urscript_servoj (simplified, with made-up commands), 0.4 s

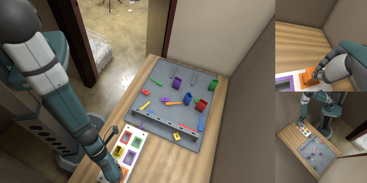R joints 61 49 119 -27 21, 337 -439 121, 23 4 -97, 22 -98 1, 0, tips 17 38 125, 16 55 126, 6 44 75. Torso joints 780. Base. Camera 389 -562 828, 9 58 -81, 99 -15 0
servoj([1.0576, 0.8582, 2.0695, -0.4710, 0.3693])
rq_move(255)
set_thumb([0.017, 0.038, 0.125])
set_index([0.016, 0.055, 0.126])
set_middle([0.006, 0.044, 0.075])
set_torso([0.780])
set_base([0.000, 0.000, 0.0000])

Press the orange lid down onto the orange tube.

servoj([1.0570, 0.8492, 2.0755, -0.4705, 0.3624])
set_thumb([0.014, 0.039, 0.125])
set_base([0.000, 0.000, -0.0004])
